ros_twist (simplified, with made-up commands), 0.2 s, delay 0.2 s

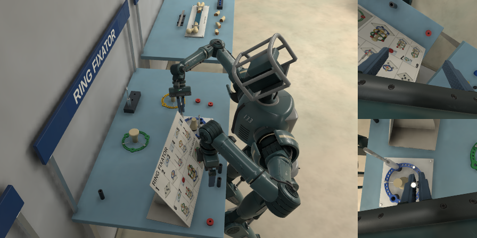R 370 -225 152, 1 58 -82, 100 -1 0, 7. L 334 279 296, 0 0 -100, 0 100 0, 110. Base. Camera 503 971 1245, -7 -72 -69, -99 13 -3

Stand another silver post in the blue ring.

right_twist: {linear: {x: 0.000, y: 0.002, z: -0.050}, angular: {x: 0.00, y: 0.00, z: 0.00}}
right_gripper: {position: 0.000}
left_twist: {linear: {x: 0.000, y: 0.000, z: 0.000}, angular: {x: 0.00, y: 0.00, z: 0.00}}
left_gripper: {position: 0.110}
cmd_vel: {linear: {x: 0.000, y: 0.000}, angular: {z: 0.00}}
